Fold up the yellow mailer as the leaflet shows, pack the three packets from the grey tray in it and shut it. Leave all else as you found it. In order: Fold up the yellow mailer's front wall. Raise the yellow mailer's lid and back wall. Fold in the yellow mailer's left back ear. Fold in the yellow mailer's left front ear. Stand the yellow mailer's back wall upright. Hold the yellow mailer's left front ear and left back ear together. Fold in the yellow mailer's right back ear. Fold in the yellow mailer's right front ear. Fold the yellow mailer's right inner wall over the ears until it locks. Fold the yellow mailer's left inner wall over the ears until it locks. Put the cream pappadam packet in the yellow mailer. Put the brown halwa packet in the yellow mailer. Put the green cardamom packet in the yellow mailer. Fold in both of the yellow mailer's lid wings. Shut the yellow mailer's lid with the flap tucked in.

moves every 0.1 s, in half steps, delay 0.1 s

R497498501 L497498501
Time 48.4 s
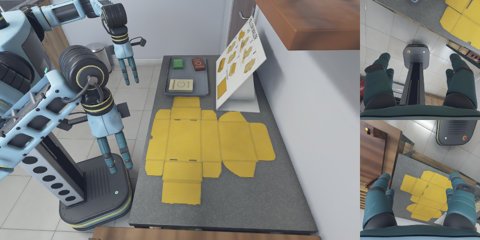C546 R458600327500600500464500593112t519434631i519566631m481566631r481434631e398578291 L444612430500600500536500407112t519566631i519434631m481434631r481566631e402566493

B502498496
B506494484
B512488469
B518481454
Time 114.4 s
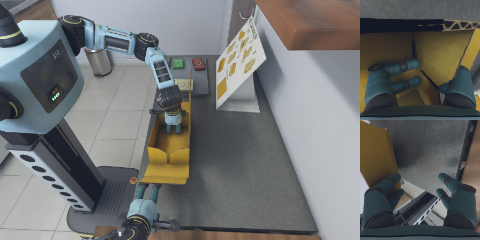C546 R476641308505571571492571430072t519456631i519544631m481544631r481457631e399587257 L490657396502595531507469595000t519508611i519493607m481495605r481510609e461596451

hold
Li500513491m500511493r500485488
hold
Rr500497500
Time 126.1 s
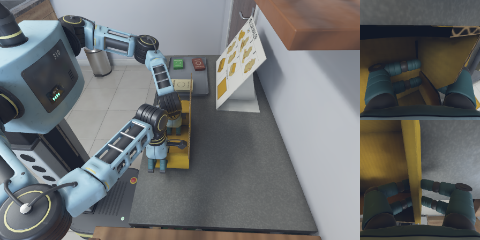C546 R479648343500600500491500400003t519487609i519506605m481507606r481488608e437588280 L490658396503592540507460591000t519508610i519494606m481496604r481510609e462596445

Rm500490492r500514487
hold
Ri500489491r500515486
Rm500489492
hold
Rt500508494m500489491r500515485
Ri500489490r500516485
hold
Rr500516484
Ri500488490
Rm500488490
Rt500508494i500488489r500517483
hold
hold
Rm500488489r500517482
Ri500487488m500487489
hold
Rt500508493r500518481
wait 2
Rm500487488r500518480
Rt500509494i500487488
Ri500487487m500486488
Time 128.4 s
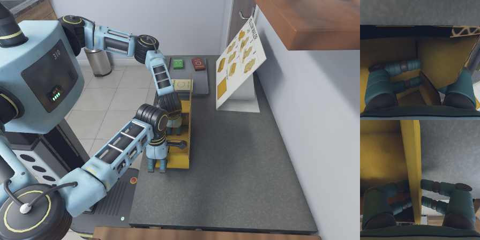C546 R479648343500600500491500400003t519487608i519506604m481507605r481488608e437588280 L490658396503592540507460591000t519508610i519494606m481496604r481510609e462596445

Ri500486487r500519479
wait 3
Rr500519479
Rm500486487r500519478
Ri500486486m500485487
Rt500510494r500520477
Ri500485486
hold
hold
R499502504t500516485i500475482m500475482r500522467
R501506506t500517484i500474481m500473482r500523467
R501510510t500518482i500473480m500472481
R501510513t500519480
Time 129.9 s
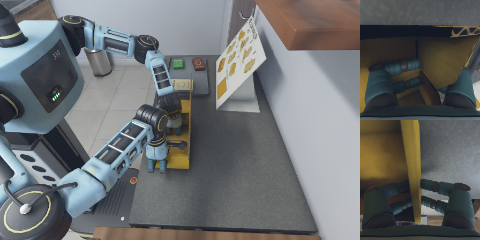C546 R479649343500600500491500400002t519487609i519505607m481506608r481488608e437588280 L490658396503591541507459591000t519508610i519494606m481496604r481510609e462596445

R500516514t500520479
R500520514t500520477
R501530513t500520476i500474476m500473476 Lt500488490i500512492m500510494r500484487
R501540513t500520475
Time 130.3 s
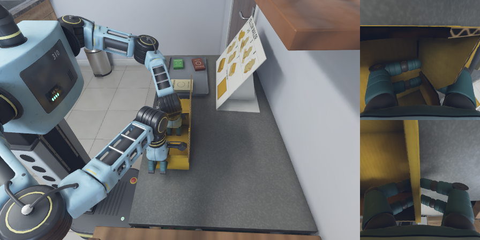C546 R479650343500600500491500400001t519487609i519504609m481505609r481488608e437589281 L490658396503591542507458591000t519509610i519494606m481496604r481510609e462596445

R502500504t500525472i500474476r500529462 L502502504500500500500
R502502504500500500500i500474476m500473477
hold
R502504504m500473475r500528461 L499502502
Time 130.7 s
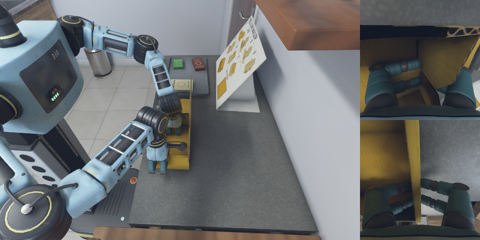C546 R480650343500600501492501400001t519488608i519505609m481506610r481489609e437589281 L491658397503591541507459591000t519508610i519494606m481496605r481510610e462596445

Ri500473474
Rm500473474r500527461
Rt500516476i500475473m500474474r500520467
Rt500516477i500476473m500475474r500520468
Rm500476473
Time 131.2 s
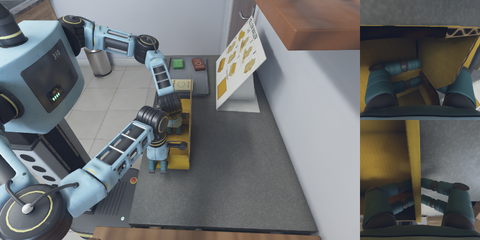C546 R480650343500600501492501400001t519488609i519505609m481506610r481489609e437589280 L491658397503591541506459591000t519508610i519494606m481496605r481510610e462596445

Ri500477473
Rm500477474
Rm500477474
hold
Rm500477474
Ri500478474
hold
Ri500478473m500477473
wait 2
Rm500478473
hold
Ri500478473
Rm500478473
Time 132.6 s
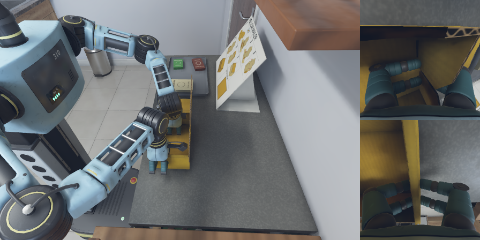C546 R480651343501600501492501400001t519487607i519504606m481505607r481487607e436589280 L491658397503591541506459591000t519508610i519494606m481496605r481510610e462596445

hold
hold
hold
hold
Rt501518479m500478472
Ri500478472
hold
Rt500518479 Lt500489491i500512491m500510492r500484486
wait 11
Rm500478471
hold
hold
hold
hold
hold
Ri500478471
hold
Rt499518479
hold
hold
Rt500518479
hold
hold
hold
hold
hold
hold
hold
R500500507t500522476i500477471m500476470r500525467
R501500510t500518482i500482473m500482472r500522474
R501502513499502502500t500513503i500496483m500493481r500521500
R501502513t500501522i500504508m500503508r500512518
R501500510t500493525i500510525m500506521r500504522
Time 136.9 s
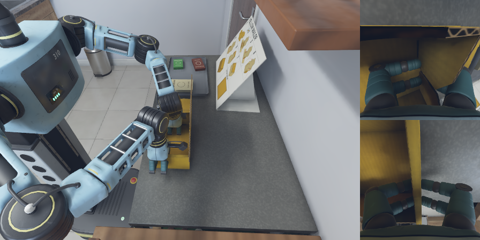C546 R480651344500600501492501400003t519490610i519509605m481509606r481491610e437589281 L491658397503591541506459591000t519509610i519494606m481496605r481510610e462596445

Rt500485519i500512525m500507522r500495519
R501508503498500499500t500476508i500515519m500510517r500488511
R499502502t500477500i500521508m500514510r500478507
Rt500482498i500521502m500523505r500473501
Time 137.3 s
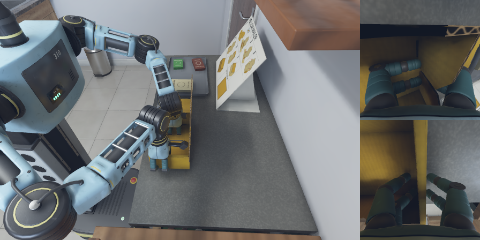C546 R480651345500600500491500400037t518470634i519523632m481520630r481484633e438589282 L491658397503591541506459591000t519508610i519494606m481496605r481510610e462596445

Rt500491497i500516499m500520501r500477498
Rt500500499i500504499m500509499r500491497
R499500502t500499499i500505498m500508498r500492497
R499502502t500502500i500498499m500499499r500501499
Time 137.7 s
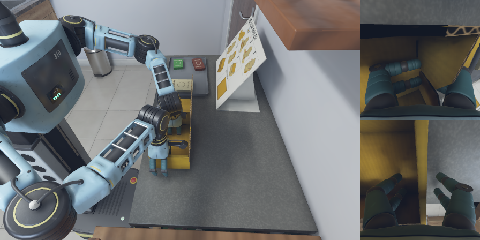C546 R480651345500600500491500400064t518458631i519539632m481538632r481461632e438589282 L491658397503591541506459591000t519508610i519494606m481496605r481510610e462596445

R499502504t500505500i500493499m500493499r500507499 Lt500489492i500512492m500511491
Rt500499498i500503498m500503498r500497498
R499500502
hold
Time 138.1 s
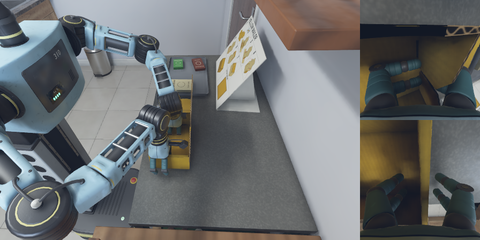C546 R480651346500600500491500400062t518460630i519539630m481538631r481462631e438589282 L491658397503591541506459591000t519509611i519494606m481496605r481510610e462596445

Rr500497499
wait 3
R497500498
R496498495
hold
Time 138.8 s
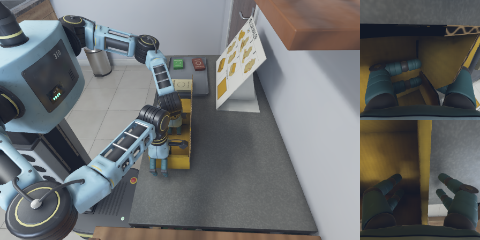C546 R480651346500600500491500400070t518457629i519543629m481543630r481457629e438590282 L491658397503591541506459591000t519509611i519495606m481496605r481510610e462596445

R498498499
hold
hold
R498502499t500508491i500486484m500486484r500514484
R499504497t500515483i500485483m500485483r500515483
